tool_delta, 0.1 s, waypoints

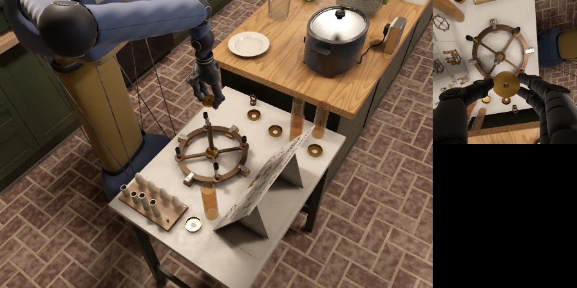R -89 971 1026, 1 100 1, -64 0 77, 44, tips 0 -32 177, 15 34 178, -15 36 178. Base. Camera 1255, -5 77 64, 100 7 0

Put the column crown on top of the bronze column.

R531480490500501503486t500512497i500492498m500489498 B500500500
